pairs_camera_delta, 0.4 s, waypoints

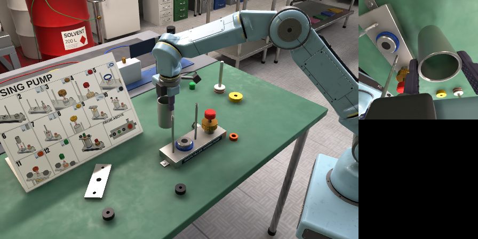R -29 -44 988, 0 81 59, -59 -48 65, 56. Base. Camera 693, 0 -80 -59

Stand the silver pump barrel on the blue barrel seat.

position x=+52 y=+30 z=-76 rotation rx=-0.1 ry=+2.0 rz=+1.4 grip=-10 | base forward=+0 left=+0 turn_left=+0.0
